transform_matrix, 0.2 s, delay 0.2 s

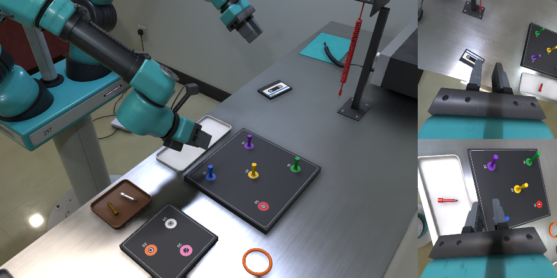R 699 -47 939, 39 62 -69, 91 -16 37, 23. L 628 317 1057, 75 5 -66, 7 -100 1, 23. Camera 1122 -577 1543, -45 60 -66, 81 59 -2
right matrix: -0.118 0.915 0.386 0.699 0.772 -0.161 0.616 -0.047 0.625 0.371 -0.687 0.939; gripper: 0.023
left matrix: 0.653 0.073 0.754 0.628 0.052 -0.997 0.052 0.317 0.755 0.005 -0.655 1.057; gripper: 0.023

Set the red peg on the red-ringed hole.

right matrix: -0.456 0.862 0.221 0.672 0.845 0.342 0.411 -0.028 0.279 0.374 -0.885 0.939
left matrix: 0.653 0.072 0.754 0.628 0.051 -0.997 0.051 0.317 0.755 0.005 -0.655 1.057
